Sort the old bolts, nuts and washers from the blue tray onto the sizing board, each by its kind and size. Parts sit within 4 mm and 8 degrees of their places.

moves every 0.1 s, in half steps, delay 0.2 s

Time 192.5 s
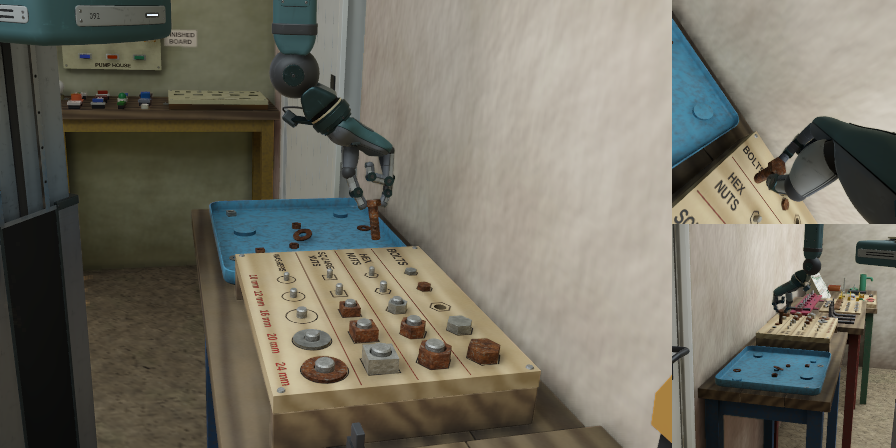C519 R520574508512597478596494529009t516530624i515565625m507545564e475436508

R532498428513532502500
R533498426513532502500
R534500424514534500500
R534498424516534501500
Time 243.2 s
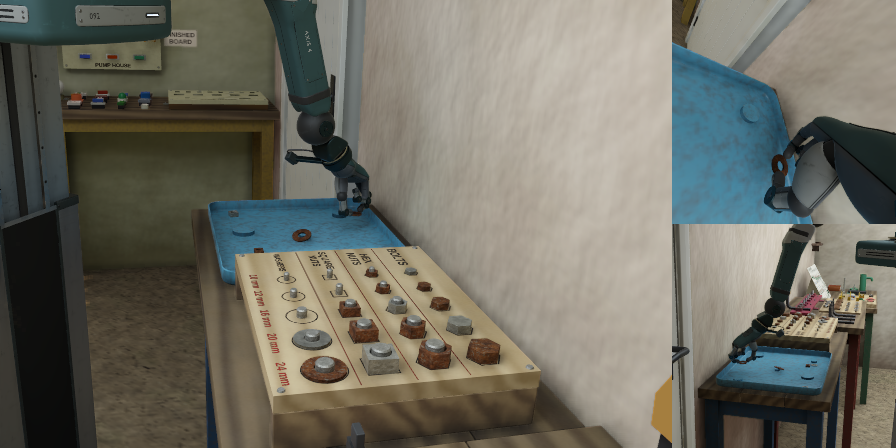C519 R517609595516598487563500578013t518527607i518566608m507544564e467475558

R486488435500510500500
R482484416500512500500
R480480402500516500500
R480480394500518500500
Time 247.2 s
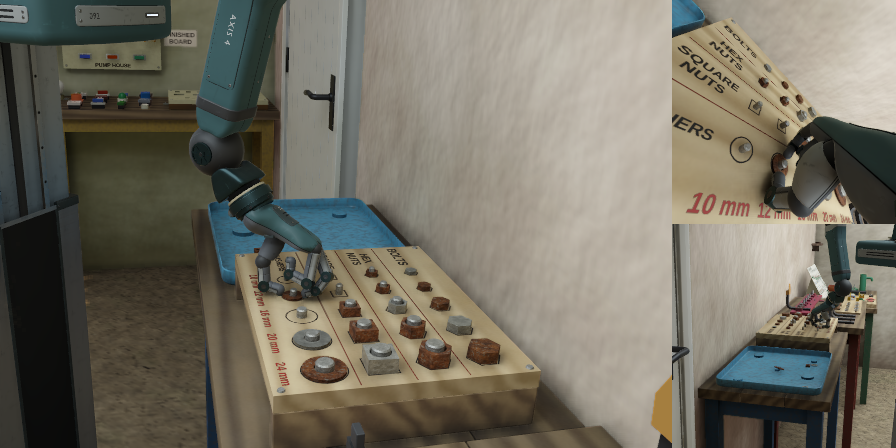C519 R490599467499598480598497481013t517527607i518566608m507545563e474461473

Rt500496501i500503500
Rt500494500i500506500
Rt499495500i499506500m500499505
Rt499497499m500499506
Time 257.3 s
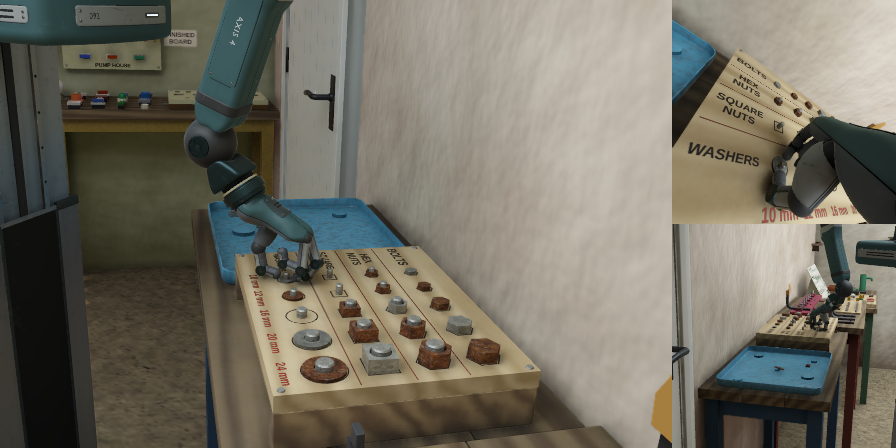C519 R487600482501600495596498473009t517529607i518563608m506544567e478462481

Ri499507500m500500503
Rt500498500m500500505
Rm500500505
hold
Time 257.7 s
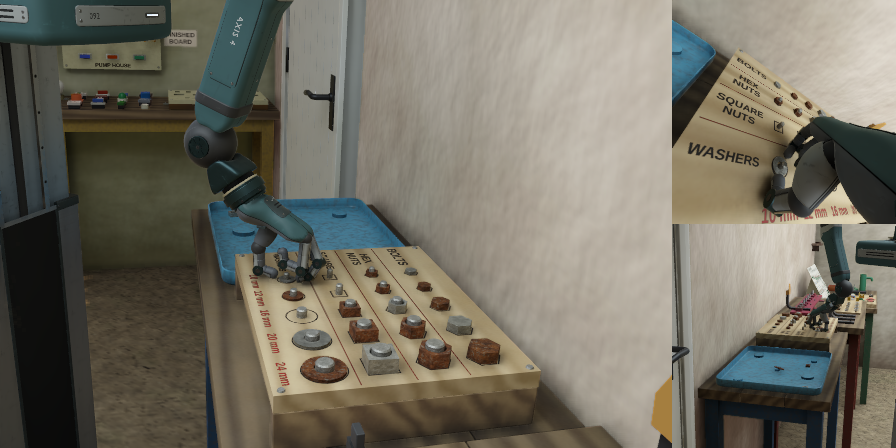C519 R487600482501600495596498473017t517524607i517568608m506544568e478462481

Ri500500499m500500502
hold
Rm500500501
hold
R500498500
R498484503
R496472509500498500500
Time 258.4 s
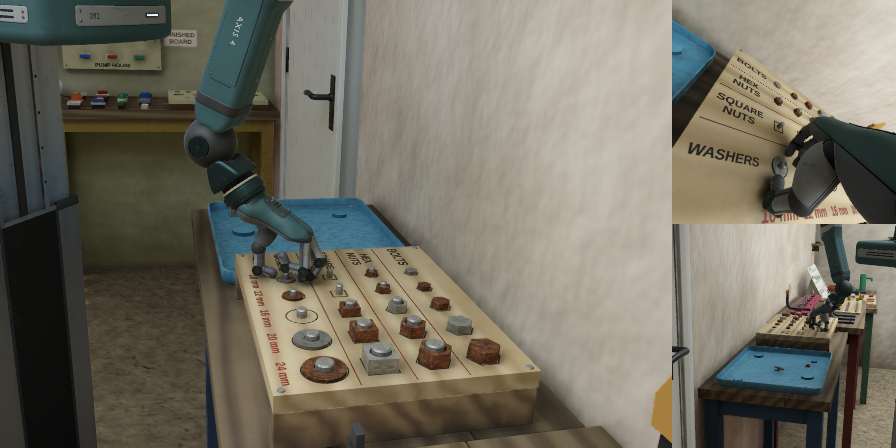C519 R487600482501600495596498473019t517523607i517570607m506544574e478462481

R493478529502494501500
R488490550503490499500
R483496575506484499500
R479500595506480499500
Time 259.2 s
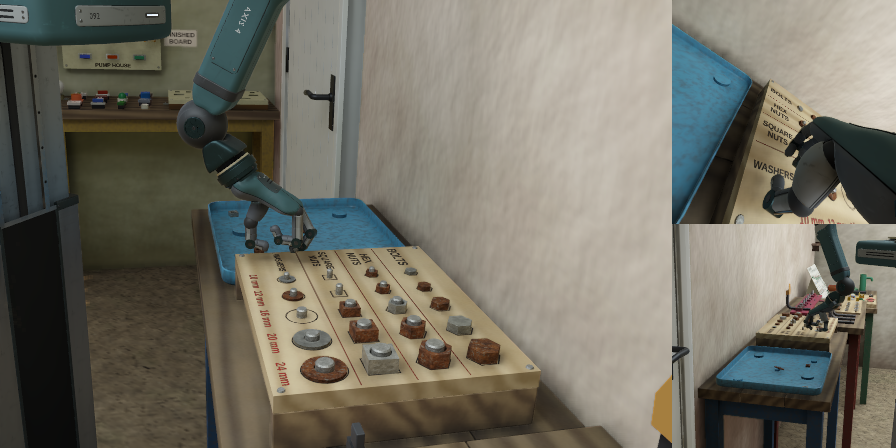C519 R481595503502600500599498489019t517523607i517571607m506544574e482460499

R475520609506470502500
R477522610508470503500
R475524609508470503500
R474526606506472502500
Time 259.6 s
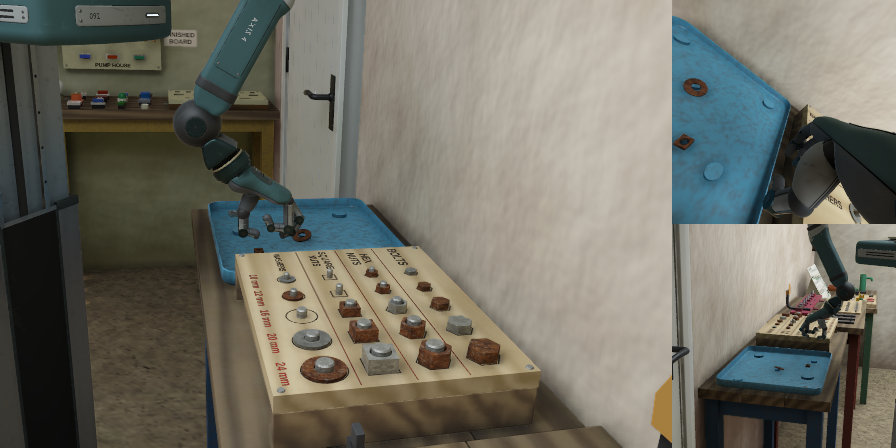C519 R476599525501600504599499510019t517523607i517571607m506544574e482465522

R477530595506474502500
R481532579505480503500
R488538550503488502500
R495538525
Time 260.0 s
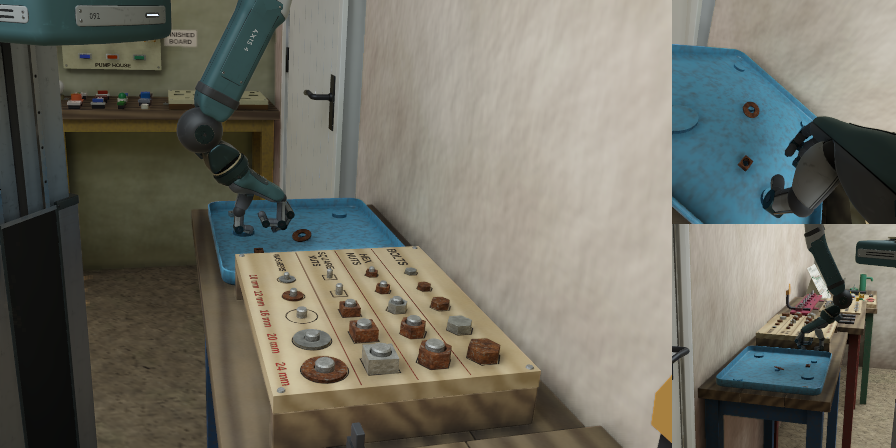C519 R471604547498600508595500530019t517523607i517571607m506544574e475470543

R496526509
hold
R500500500500500500500
hold
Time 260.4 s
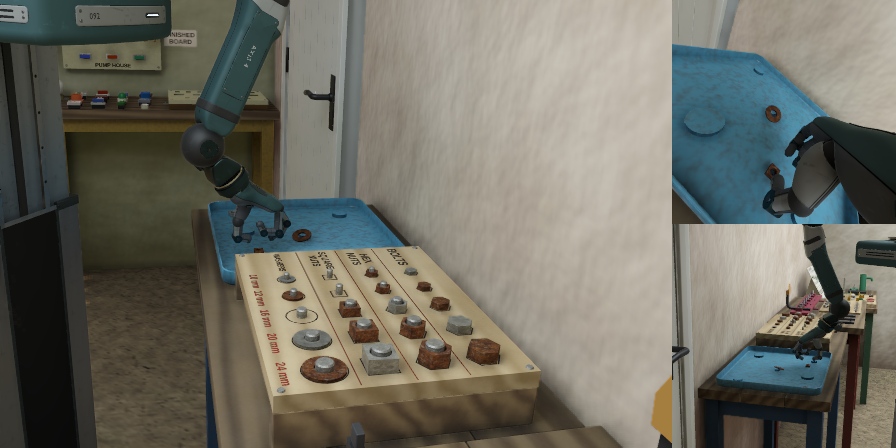C519 R469612554496599510593500536019t517523607i517571607m506544574e472477549

R500502500t500501499
R500514500t500503499i500498500
R500526500t500502500
R500528500t500503499i500497499m500500499
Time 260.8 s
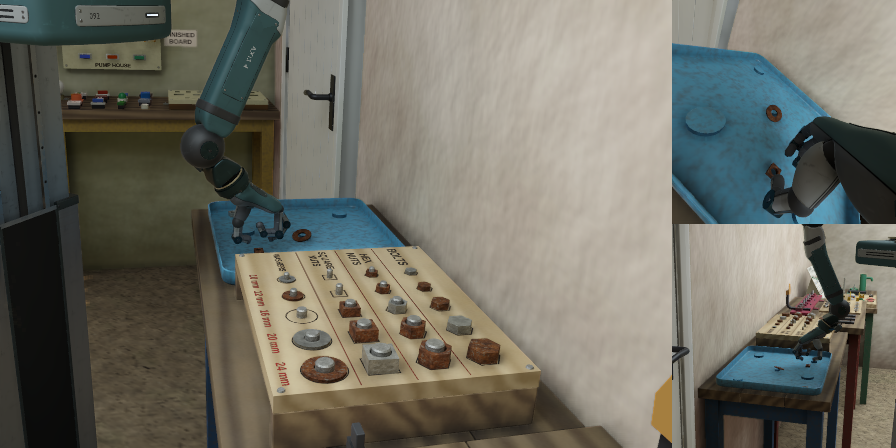C519 R469612554496599510593500536018t517523607i517571607m506544574e472477549

R500524500t500499500i500500501m500500501
Rt500502499i500497499m500500499
R498504499t500499500i500500501m500500501
Rt500502500i500497499m500500499
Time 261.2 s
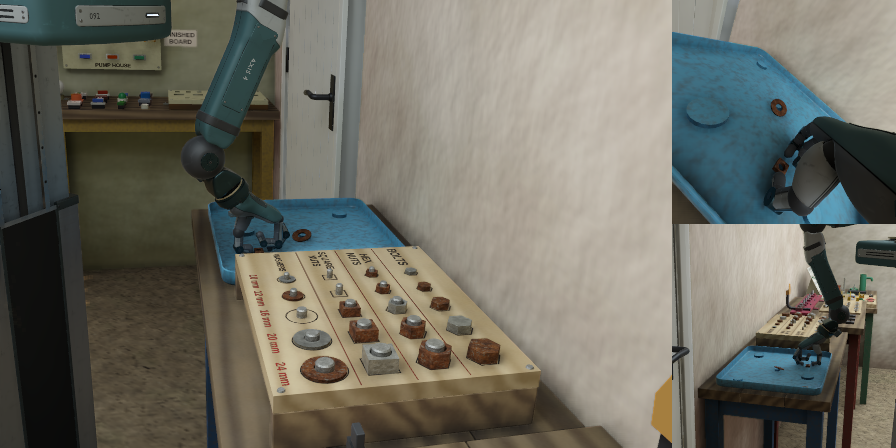C519 R469617554496599510593500536015t517526606i517568607m506544574e471482549

Rt500499501i500501501m500500501
Rt500504501i500496501
Ri500496501
Ri501495500
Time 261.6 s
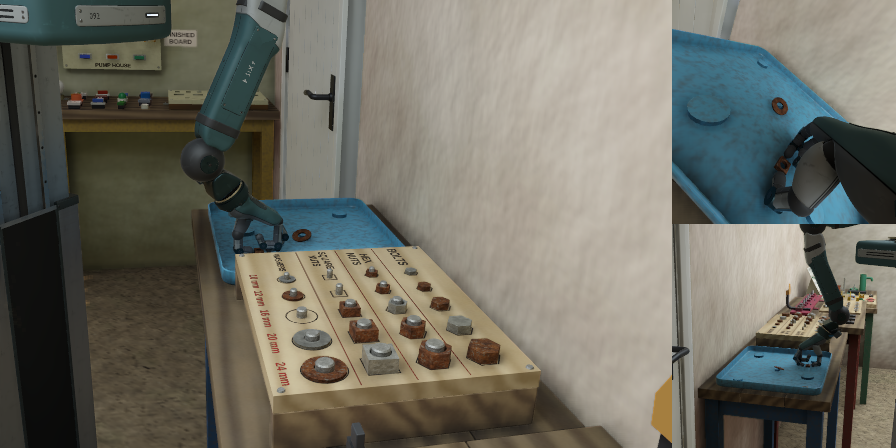C519 R469618554496599510593500536013t517527606i517567607m506543574e471483549

Rt501503500i501495500
Ri501495500
Rt500502500i500495500
Rt500499499i500499499
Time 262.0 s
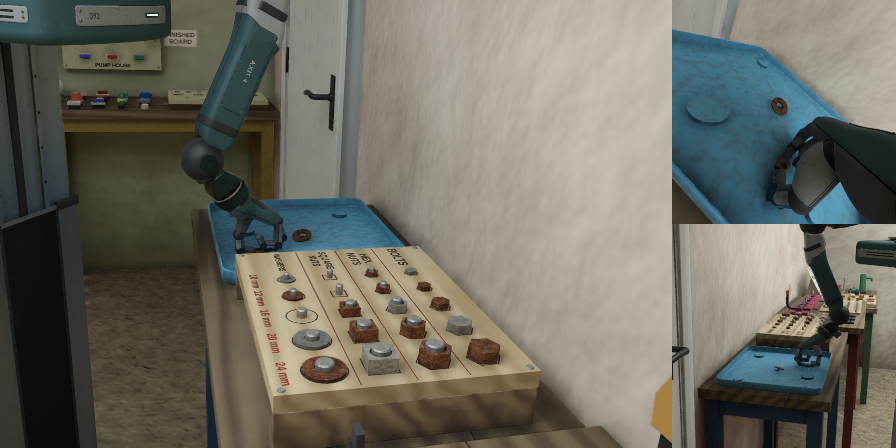C519 R469618554496599510593500536007t517531607i518561608m506543574e471482549

Rt500501498i500498498m500500497
R500500500t500502498
R500494500t500504499i500497499m500500497
R500486500m500500497
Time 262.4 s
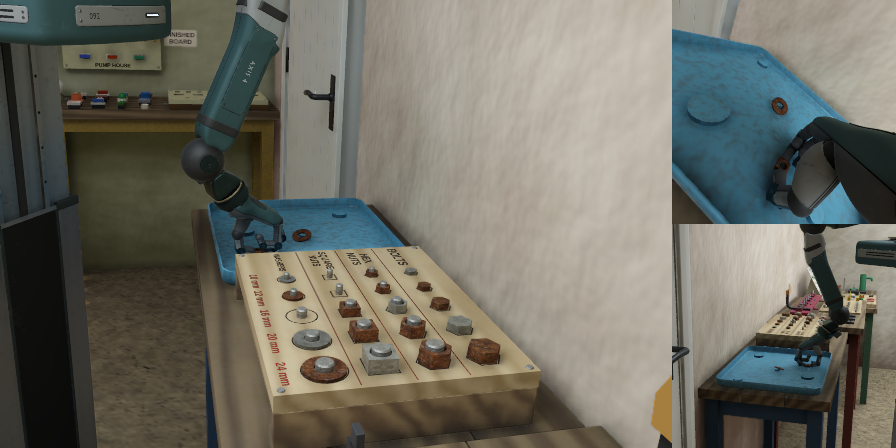C519 R469618554496599510593500536006t518530606i518560607m506544573e471483549

R500478500m500500497
R500472500i501496499m500500497
R500466500m500500497
R500466500
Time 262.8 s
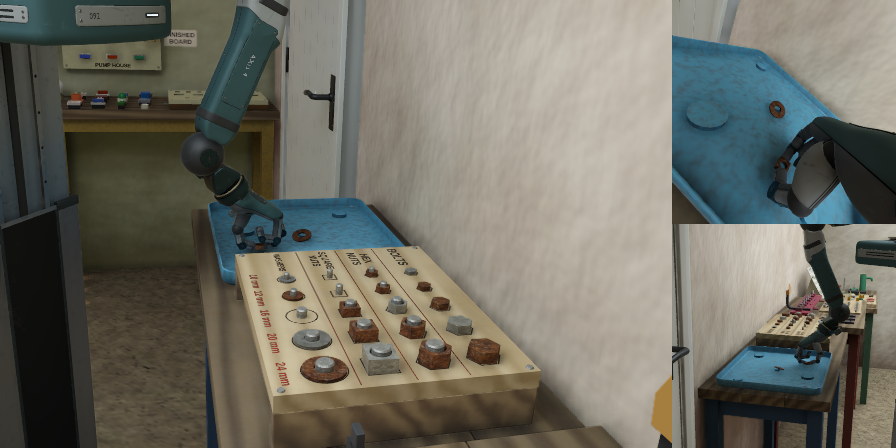C519 R469614554496599510593500536005t517532606i518560608m506544569e472480549

R500478500m500500497
hold
hold
hold
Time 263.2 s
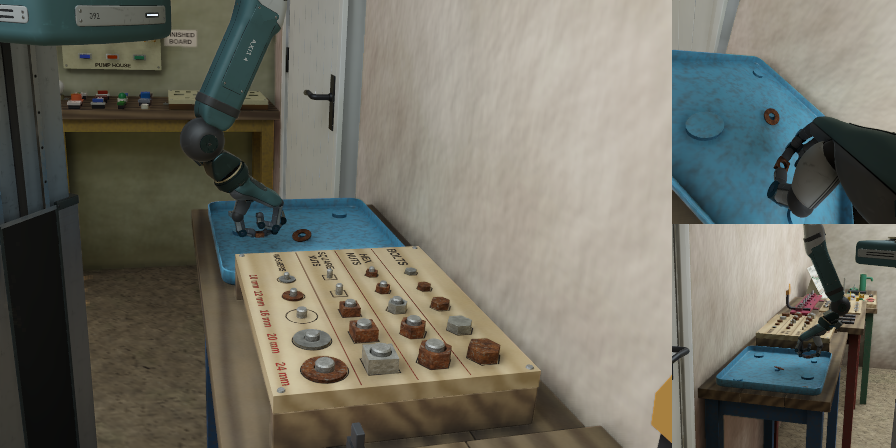C519 R469609554496599510593500536004t517532606i518560608m506544566e472474550

R508494484500506500500
R515488467500512500500
R524482446500520500500
R531476432500526500500
R539470420501532498500
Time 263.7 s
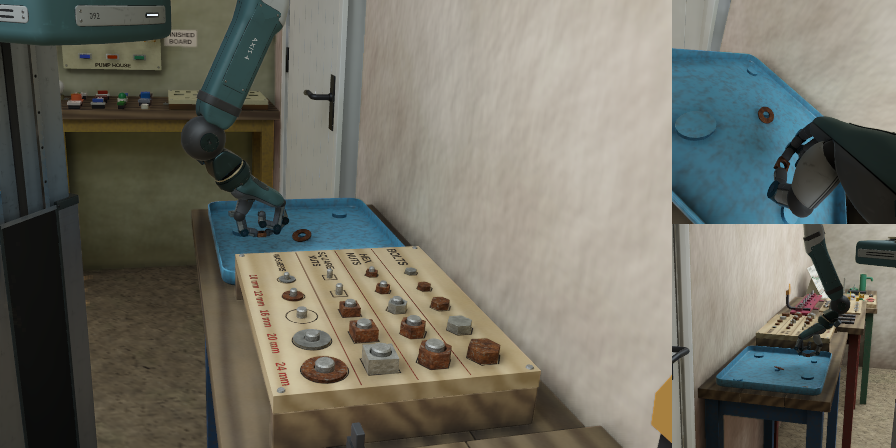C519 R470608551496599510595500532004t517532606i518560608m506544565e474473546

R540470411500534500500
R543470408500534500500
R543470408500534500500
R543470408500532500500
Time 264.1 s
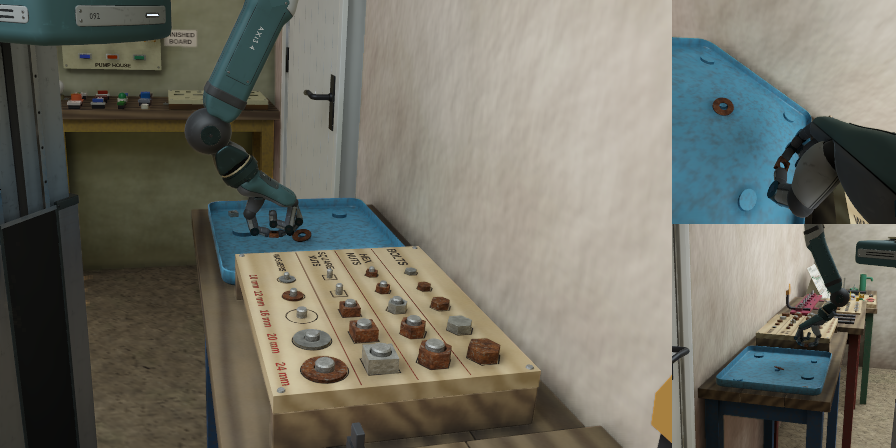C519 R478602535499599511599500510004t517532606i518560608m506544565e480467530

R544470407500530500500
R544474407500530500500
R542478405500530500500
R543484404500528500500
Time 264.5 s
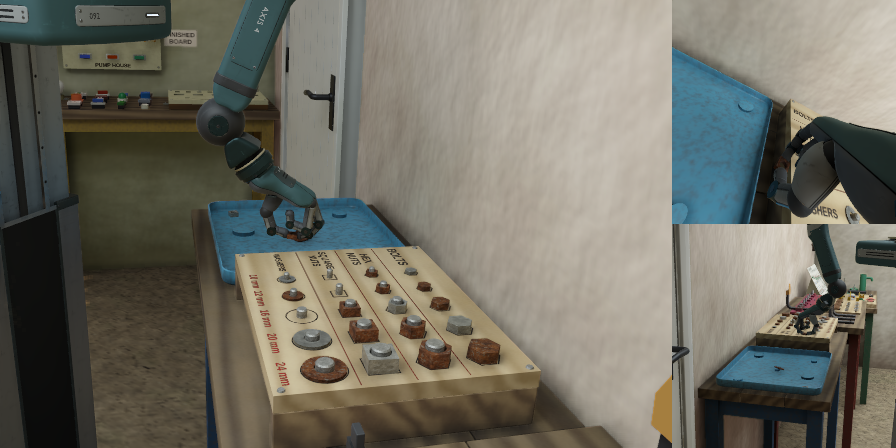C519 R488595516501599512599500487004t517532606i518560608m506544565e482458511

R544490407500526500500
R537496416500522500500
R531500429500516500500
R521510451500512500500
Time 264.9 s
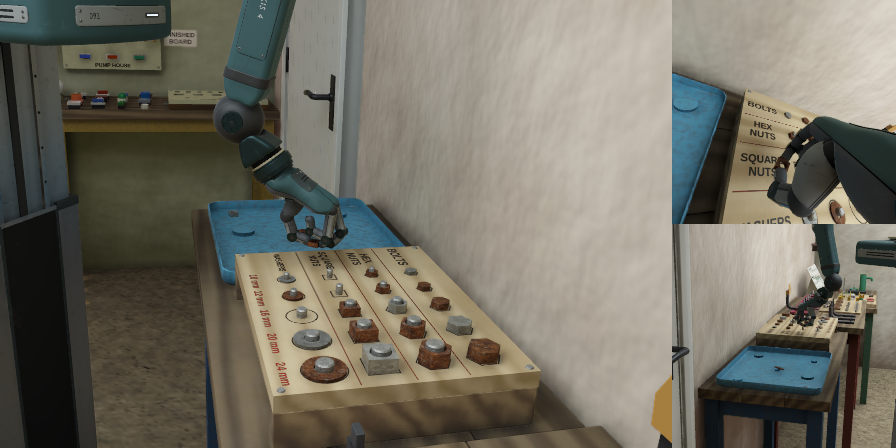C519 R498592497504599513594501466004t517532606i518560608m506544565e480453495

R512518472
R503516488
hold
hold
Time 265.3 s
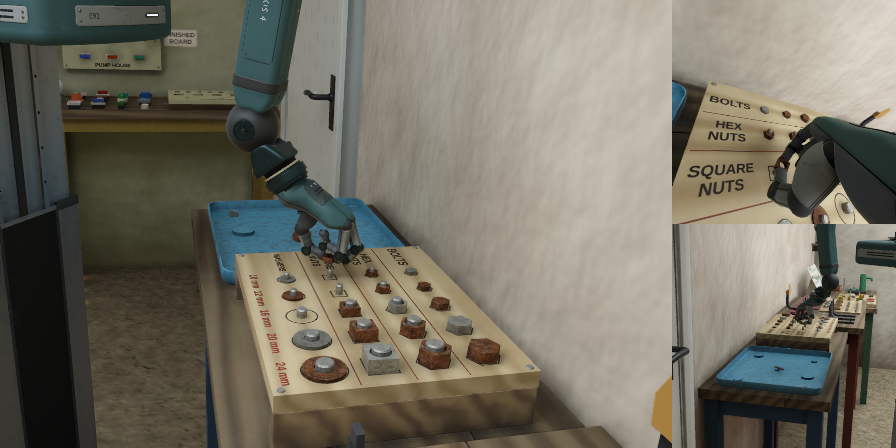C519 R503594487505599513591501458004t517532606i518560608m506544565e478454487

hold
R499508497
R499518497500500500500
R499522497
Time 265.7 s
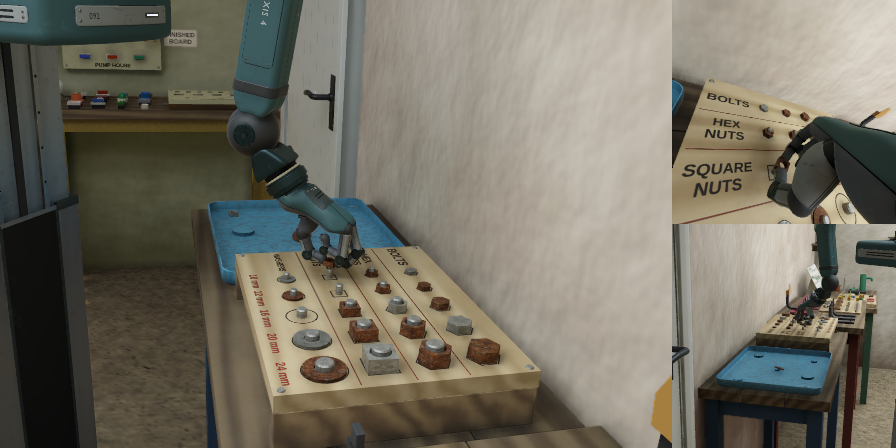C519 R503595486505599512591501458004t517532606i518560608m506544565e478455487

R498520499497498501500
R500514500493490503500
R502506501488482504500
R500502500482474505500
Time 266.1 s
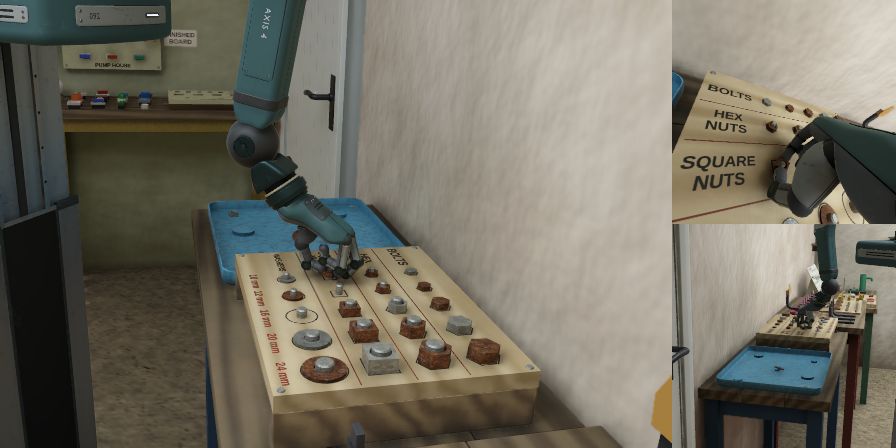C519 R503599486504599511591501459004t518532606i519560608m506544565e479459486

R500500500479470505500
R502498501479470505500
R502498501479470505500t500501499i500495497m500501499
R502500501479468503500
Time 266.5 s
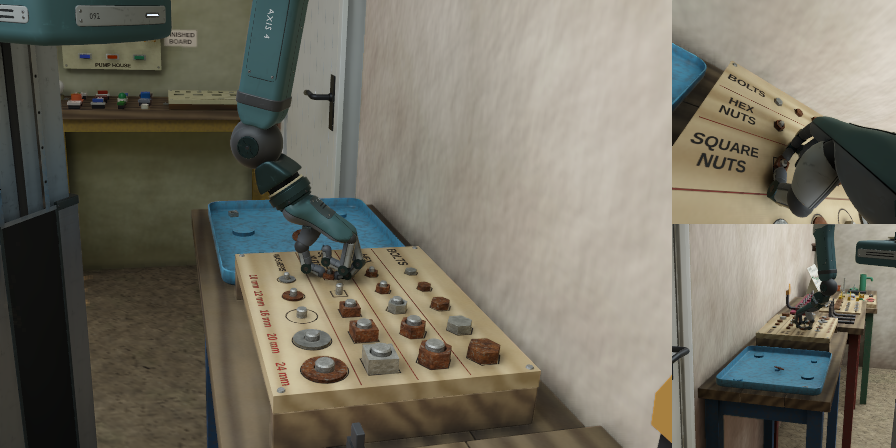C519 R503600485499600498597500478004t518532606i519560608m506544565e479459487

R502500501477468502500
R499498502477470502500
R499498502478470500500
R501500503478472497500
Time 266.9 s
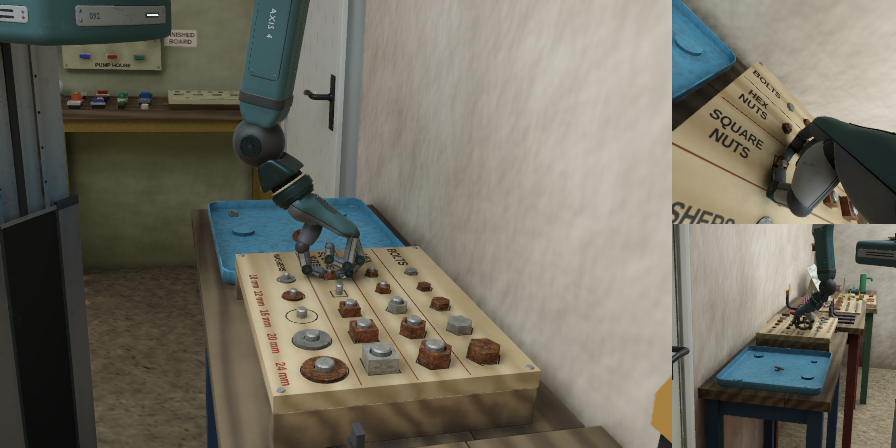C519 R503599485500598482600500501005t518532607i518560608m506545564e480459489

R502502501481474497500
R500502500484480499500
R500502500489486498500
R500502500494494498500
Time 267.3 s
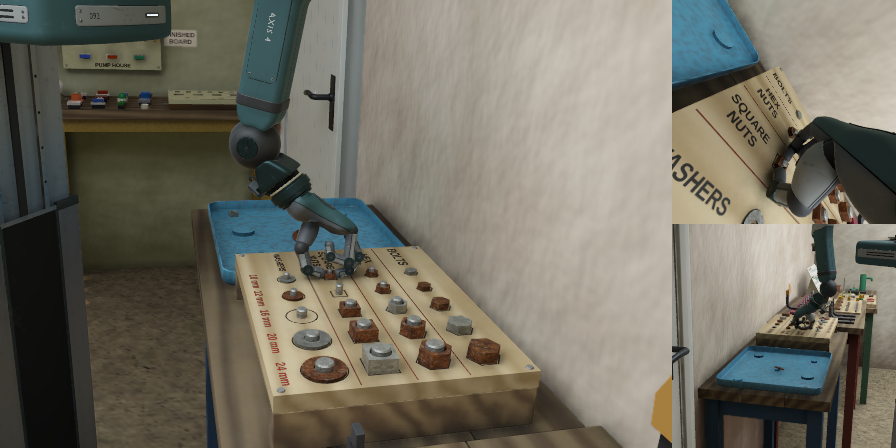C519 R503599485506594467598501520005t519532606i518560607m506545564e480460490

hold
R500502500
hold
Ri501497499
Rt500501500i500499500
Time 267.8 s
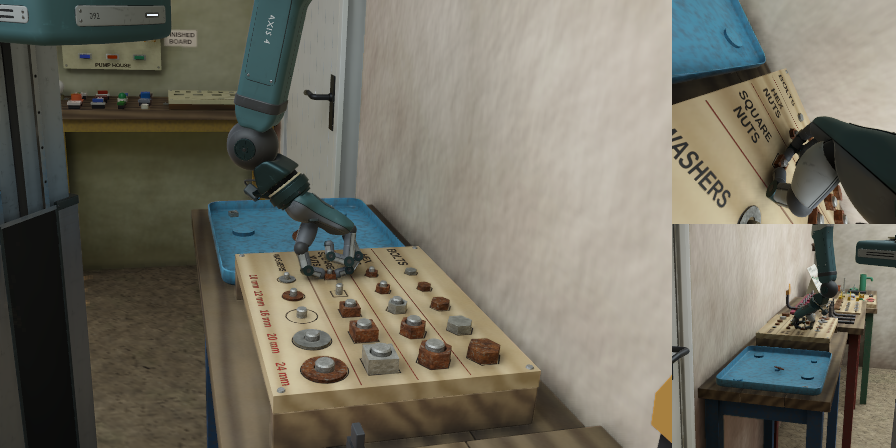C519 R503599484509593464597501525005t519532606i518560607m506545564e480461491

Rt500499500i500501500
Rt500496500i499503500
Rt499494500i499505500
Rt499494501i499507500m500499504
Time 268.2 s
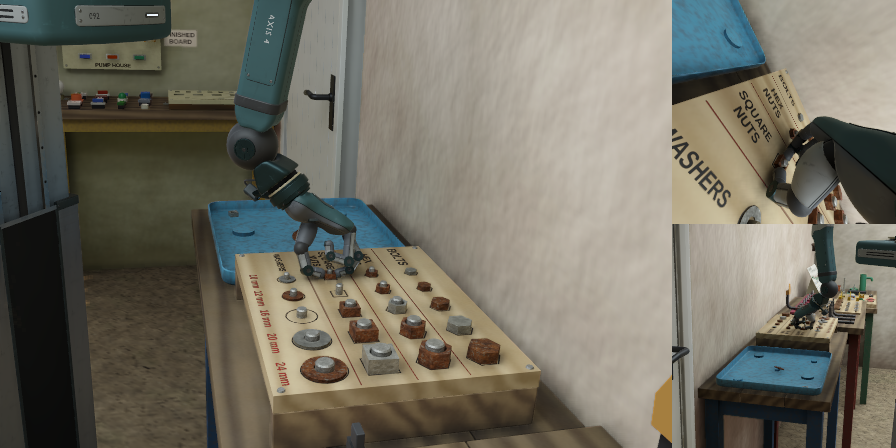C519 R503599484509593464597501525006t518531606i518561607m506545564e480461491

R500502500500500500500t499495501i499507501m500500506
Ri499506501m500500506
Rt499498500m500500506
Rm500499505
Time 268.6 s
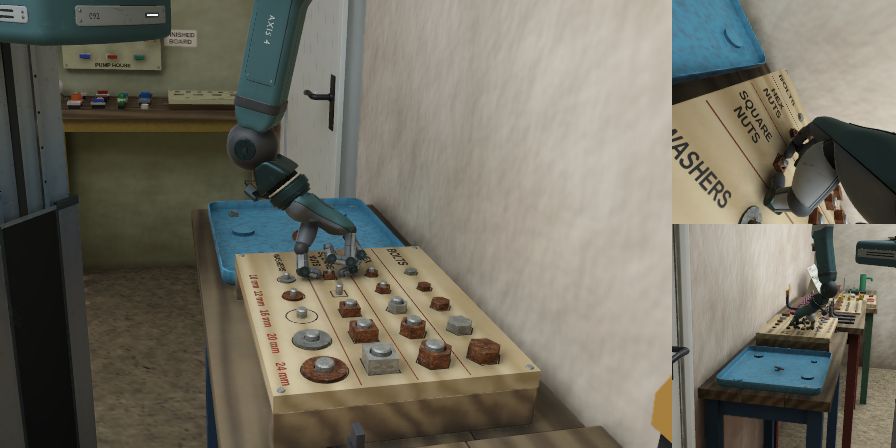C519 R503599485509593464597501525015t517525606i517567607m506544569e480461491

Rt500503499i500498500m500500503
Rt501505498i501495499m500500498
Rt501507498i501494498m500500497
R498498499i501495499m500500497
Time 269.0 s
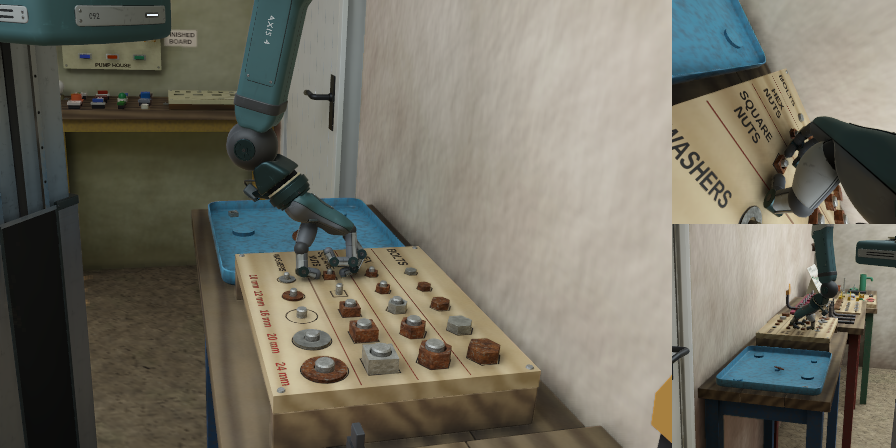C519 R503599485509593464597500525015t517525606i517568607m506544574e480461491

R499484502t500498502i499503502m500500502
R498472506m500500502
R490474522503500499500m500500502
R482484541507498500500t500499500i500501500m500500502
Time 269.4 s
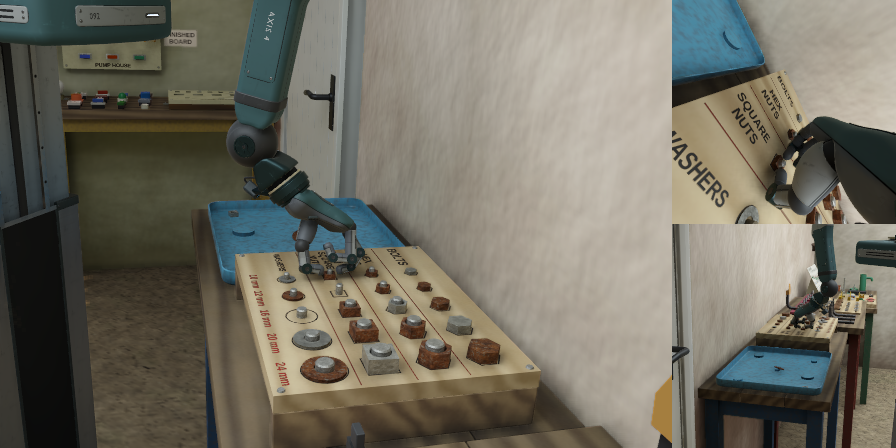C519 R503597485509593464597500525010t517529606i518565607m506543572e480460491

R475494563510496500500
R468500580513494499500
R461502590513492499500
R459502596514490500500
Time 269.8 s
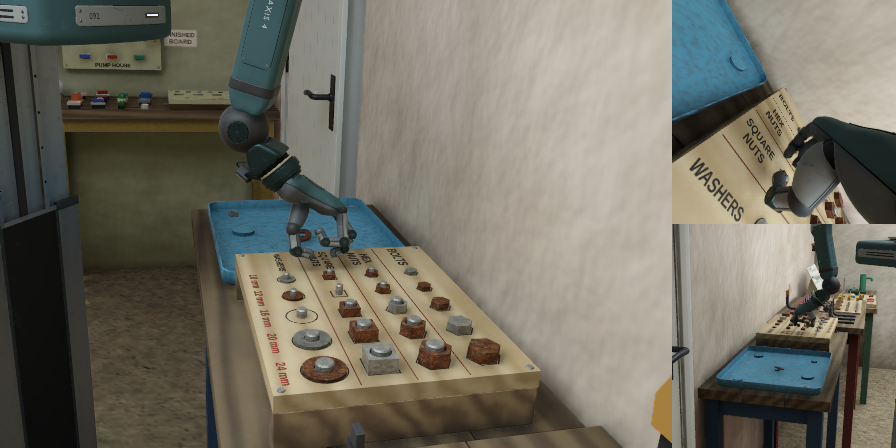C519 R499594495510595470596499527013t517527606i517567608m506543574e481456497

R460502598516490501500
R459504600516490501500
R459506600515488503500
R460506598515486503500
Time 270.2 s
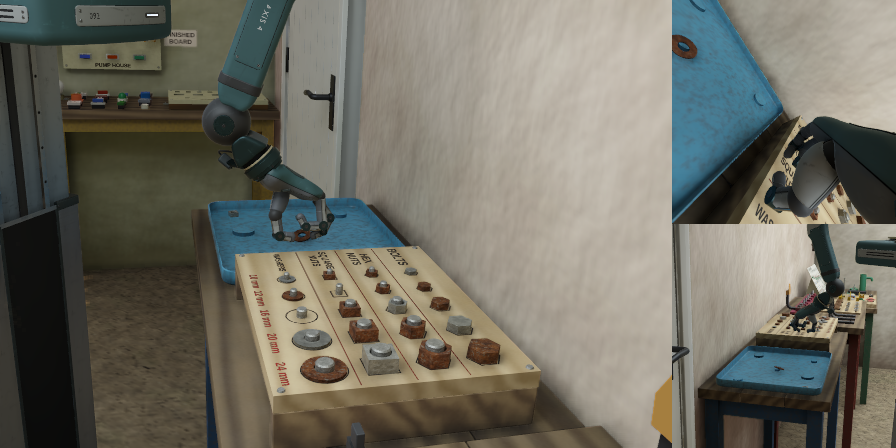C519 R490595515511597480594496533013t517527606i517567608m506543574e482458512

R459508600515486503500
R459510600514484505500
R459510600514484507500
R457512599514484507500
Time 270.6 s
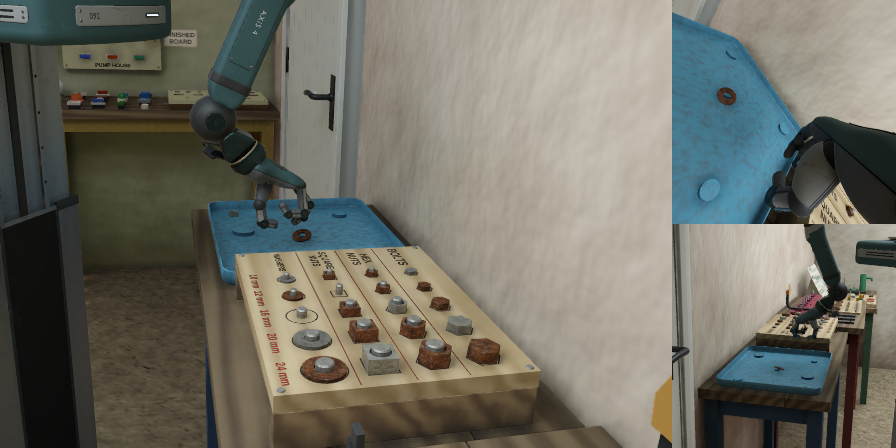C519 R481597536510599492591494542013t517527606i517567608m506543574e479462530

R457512599514484507500
R459512600514486507500
R459510600513486509500
R457510599512486508500
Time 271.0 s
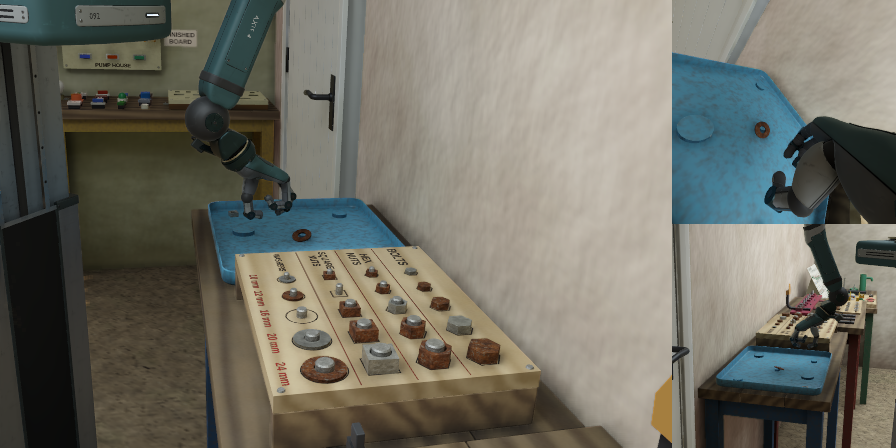C519 R472599557505600502585494552013t517527606i517567608m506543574e472464549

R458512597510488509500
R457512599512488511500
R457512599509490511500
R458512597509492511500
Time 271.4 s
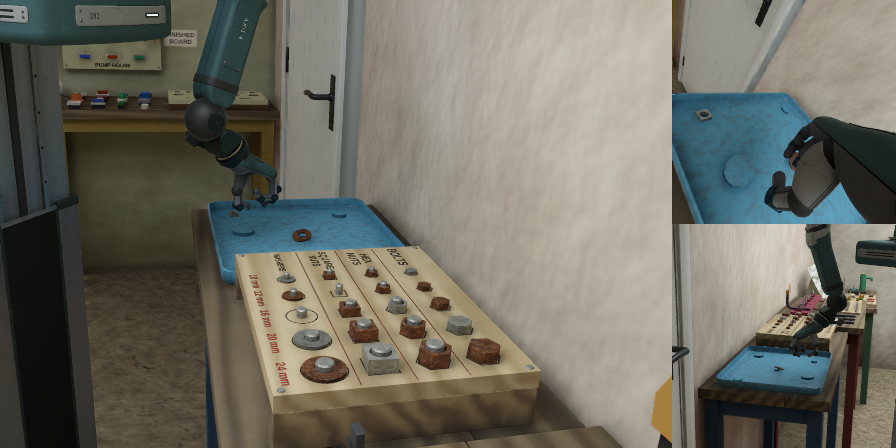C519 R464602578498599511581495559013t517527606i517567608m506543574e461465565

R458510597509492511500
R458510595509494511500
R464516582508496510500
R471522565504496508500
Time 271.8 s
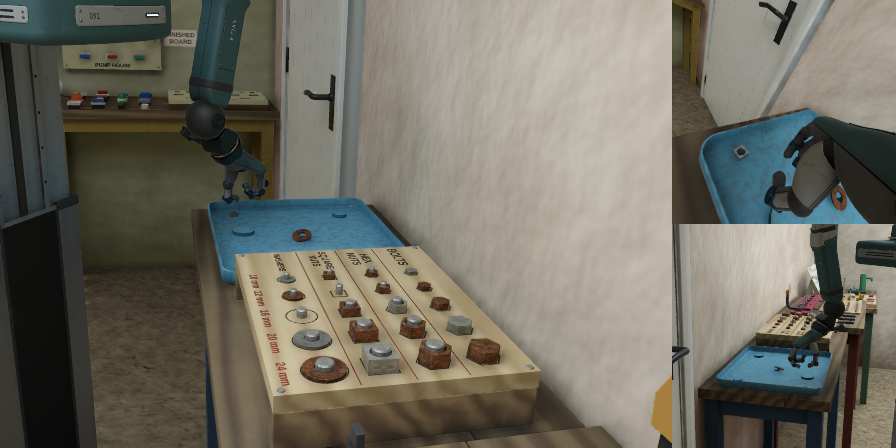C519 R455604598489598517577498564013t517527606i517567608m506543574e449466576

R481530538504498505500
R490534518
R497524505
R499508502500500500500
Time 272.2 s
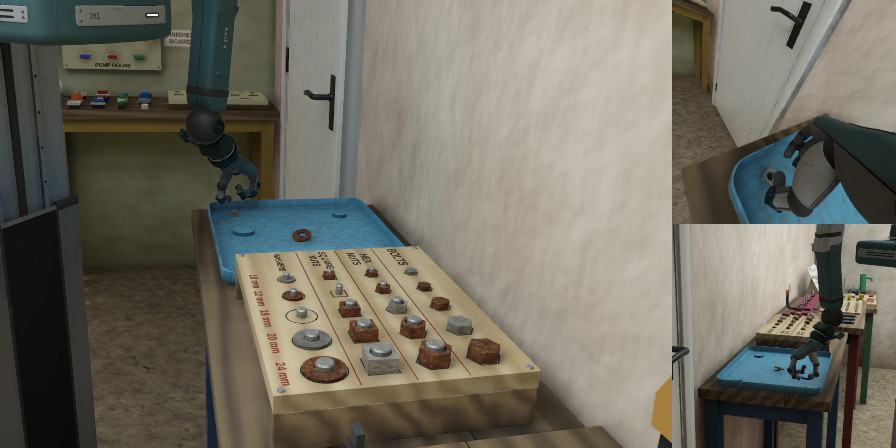C519 R449610610484597520576500565013t517527606i517567608m506543574e441471582

hold
hold
R499512502t500497500i500502500
R495526504500498500500
R495528504
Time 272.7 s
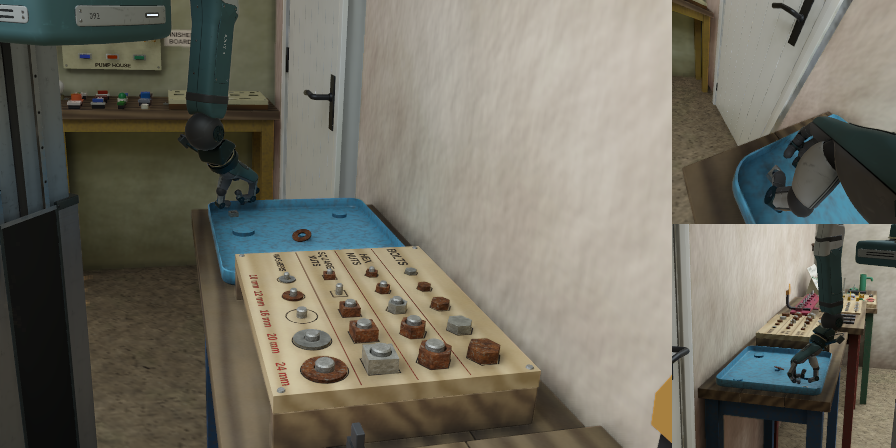C519 R449612610483597520576500565013t517527606i517567608m506543574e440474582

R497524501
R501514498
hold
Rt499500500
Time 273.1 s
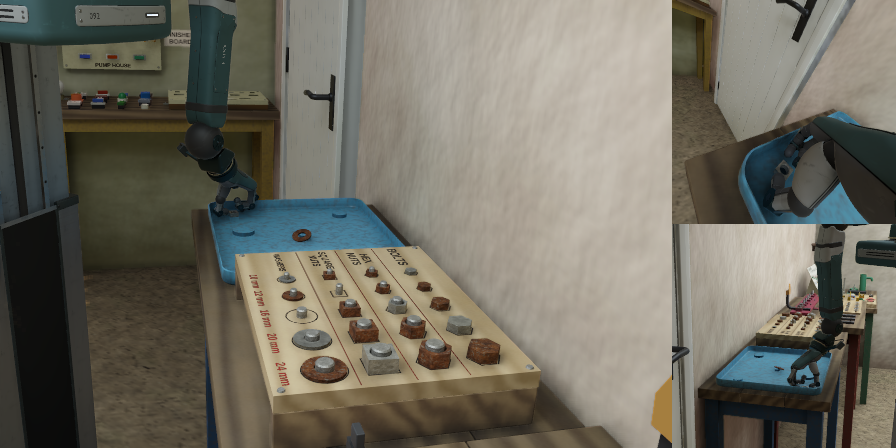C519 R448617611483597519575500566016t517524606i517569608m506543574e440479582

hold
Rt499505500i500495500
Rt500505500
Ri500495500
Ri500495500
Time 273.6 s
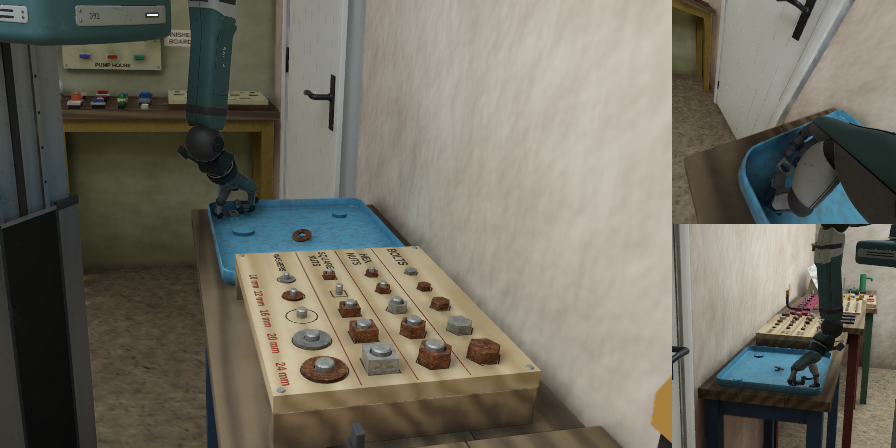C519 R448618611483597519575500566013t517526606i517567608m506543574e440480582

Rt500502500i500495500
Ri501495500
Rt500499500i500499499m500500499
Rt500501499i500498498m500500497
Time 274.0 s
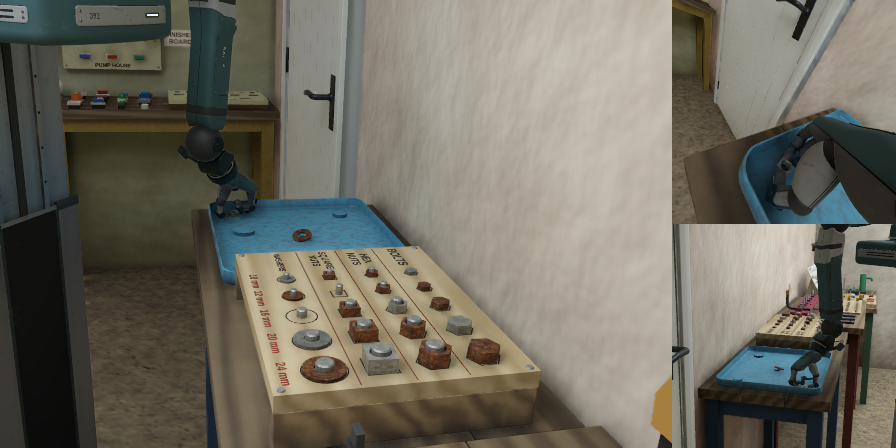C519 R448618611483597519575500566008t517529606i518562608m506543574e440480582

Rt500502499
R500494500t501504499i501496499m500500497
R500486500m500500497
R500478500t500502499i500497499m500500497
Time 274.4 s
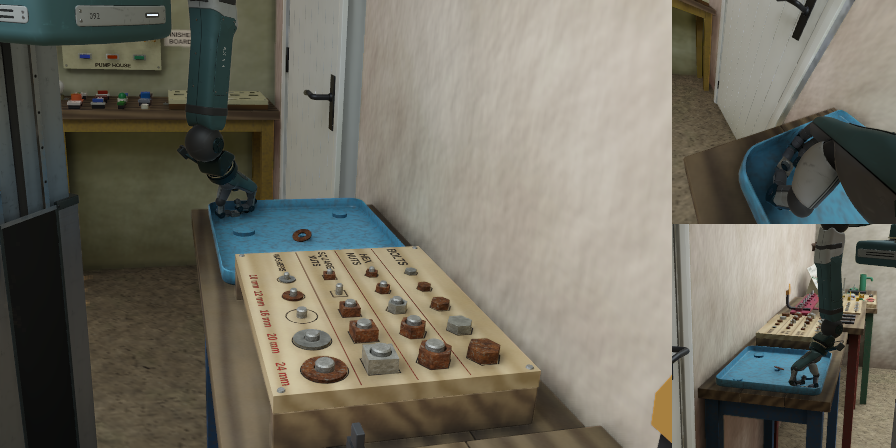C519 R448618611483597519575500566007t517530606i518561607m506543572e440480582

R498472499t500500499m500500497
R500466500
R500466500
R499476502t500501500
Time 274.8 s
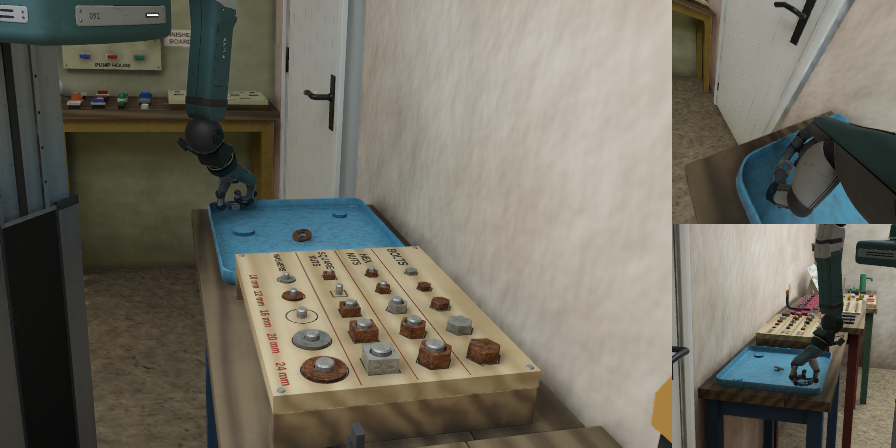C519 R448613611483597520575500566007t518530606i518561608m506544568e440475582

hold
hold
hold
R508498481500504500500
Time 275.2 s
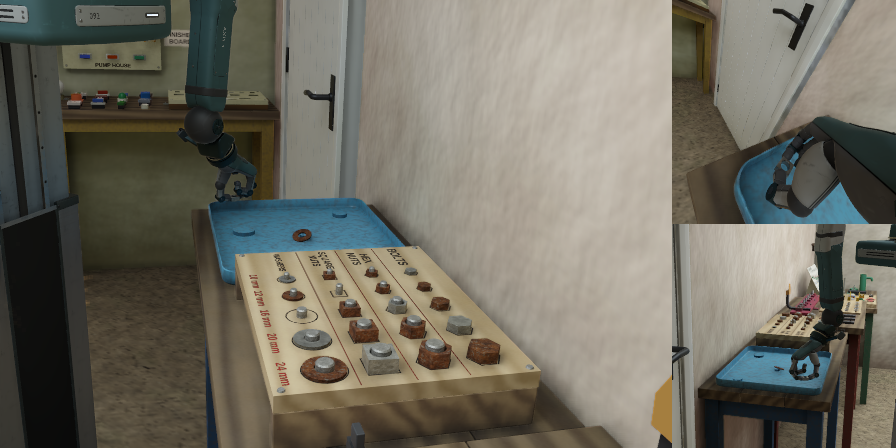C519 R448609611483597520575500566007t518530606i518561608m506544568e440471582

R515494460500510500500
R524488439502516501500
R531486422502520501500
R537484409500524500500
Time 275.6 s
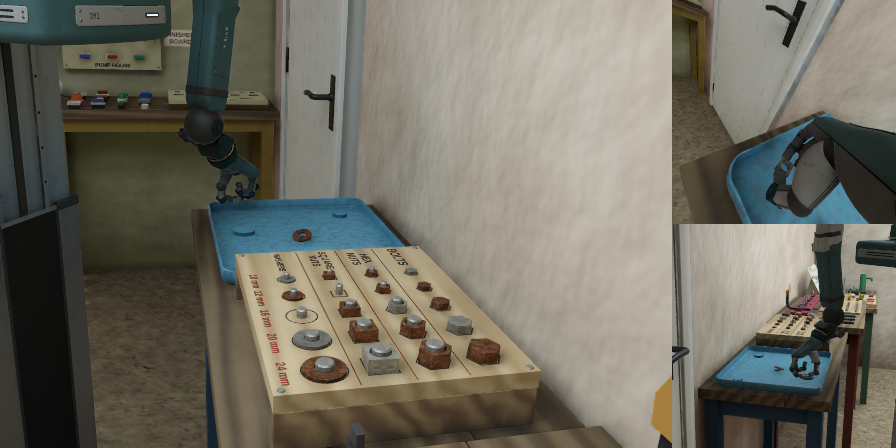C519 R450608606484597521578500562007t518530606i518561608m506544568e442470581

R540482402500526500500
R541482400502530501500
R542482398502532501500
R542482398501532498500t500502499
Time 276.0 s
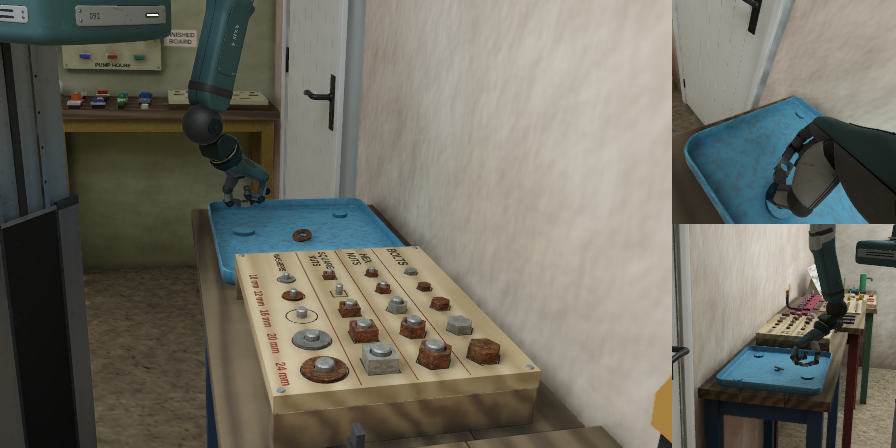C519 R458604587487596524588500547007t518530606i518561608m506544567e453469573

R542482398501532498500m500501499
R541484397500534500500i501496499m500501498
R541484397500536500500
R541482397500536500500i501496498m500500498
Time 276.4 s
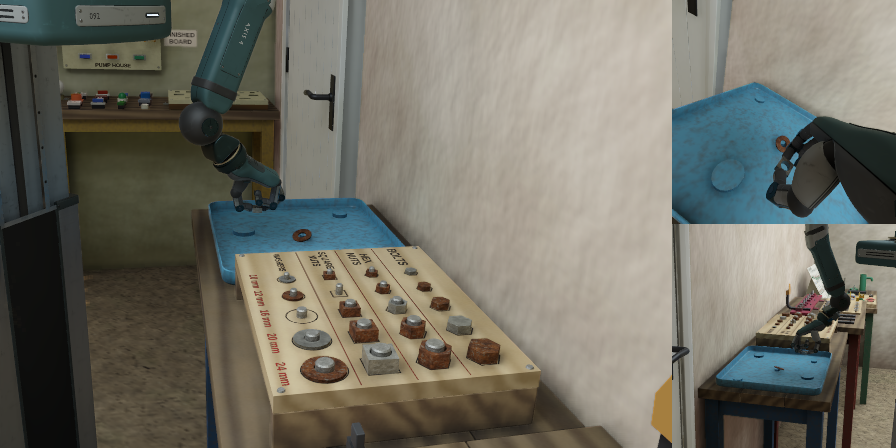C519 R467600566494596528597499525007t518531606i518561608m506544567e466468559

R541482397501538498500
R541482397501538498500
R541482397500538500500
R542484395500536500500
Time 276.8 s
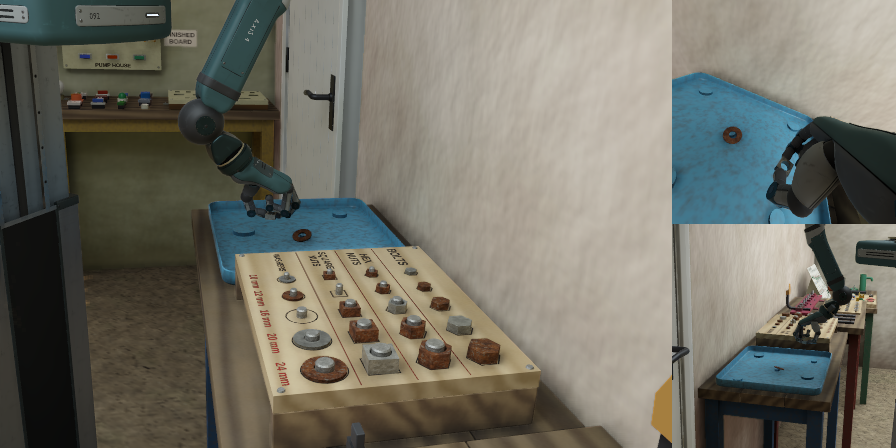C519 R476597545501595530600499498007t518531606i518561608m506544565e476466540

R540484394500536500500
R539486396500534500500
R539488396501534498500
R539490396501534498500
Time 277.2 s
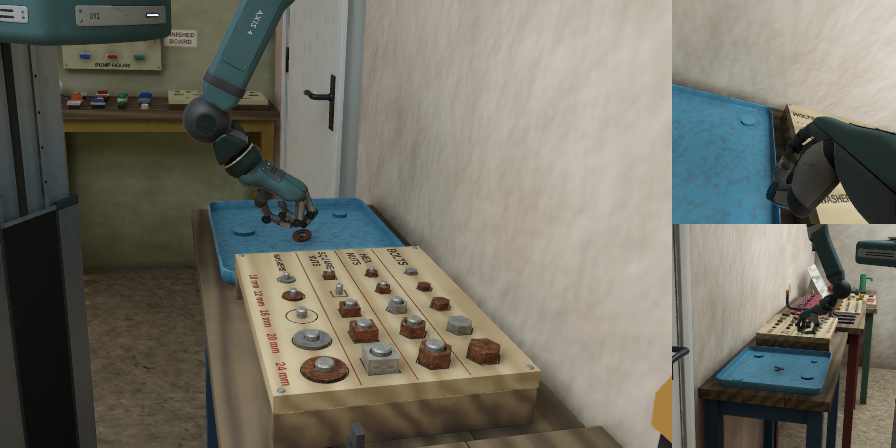C519 R485593524509595529596500471007t518531606i518561608m506544565e482461519

R539492396501532498500
R539494396500530500500
R539498396500528500500
R539498396498526499500
